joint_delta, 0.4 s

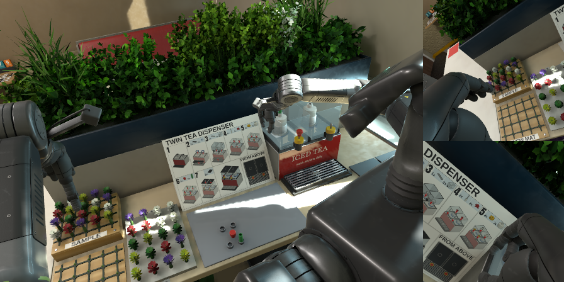R joints 91 41 -79 102 55 -86 68, 549 -173 1099, 5 0 -100, 99 -15 5, 15, tips 15 25 124, 15 68 126, 6 43 74, -10 40 66, -22 39 59. L joints 10 114 20 94 111 -80 12, 378 464 1312, 0 0 -100, -100 0 0, 96, tips 15 12 123, 21 -106 124, 4 -106 125, -13 -107 122, -28 -104 102. Torso joints 346. Base. Camera -143 393 1670, 74 -36 -56, -51 -85 -13

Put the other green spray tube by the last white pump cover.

R466411475579449420653499t500500500i500500500m500500500r500500499l500500500 L500502502498502499499500 T499 B500500500
